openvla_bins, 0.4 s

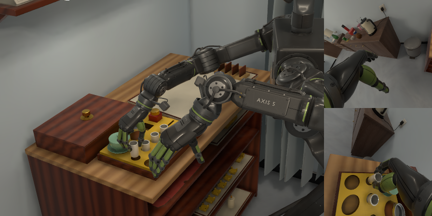R -98 129 1553, 5 87 48, -89 26 -38, 24, tips 16 27 125, 25 65 125, 6 66 125, -10 43 56, -22 42 51. L 38 136 1097, 6 87 49, 98 -15 16, 96, tips 15 12 123, 21 -106 124, 4 -106 125, -13 -107 122, -28 -104 102. Base. Camera 1750, -6 -87 -49

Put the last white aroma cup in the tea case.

129 130 129 128 125 130 24 128 128 128 128 128 128 128 128 128 128 128 128 128 128 128 128 128 128 128 128 128 255 128 128 128 128 128 128 128 128 128 128 128 128 128 128 128 128 128 128
